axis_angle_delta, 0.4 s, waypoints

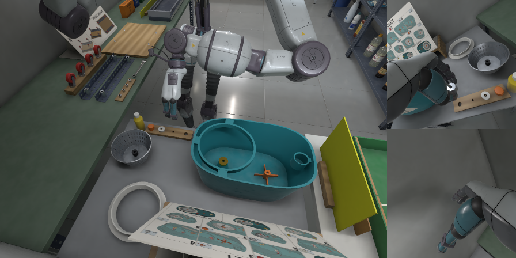R 727 -32 780, 68 60 -43, 70 -71 11, 119, tips 21 -14 152, 30 130 154, 6 130 155. L 486 82 165, 0 0 -100, -95 -32 0, 18, tips 21 -38 153, 34 -77 155, 8 -78 154. Camera 973 385 749, -57 -26 -78, -38 92 -2

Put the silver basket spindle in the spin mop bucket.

right position: 0.0 0.0 -0.1; rotation: -0.45 0.82 -0.36 0.1; thumb: 0.0 0.0 0.0
left position: 2.6 7.8 5.3; rotation: 0.01 0.04 1.00 8.7; gripper: 0.4; thumb: 0.2 -1.7 -0.5; index: -0.2 1.0 -0.3; middle: 0.0 0.7 -0.3
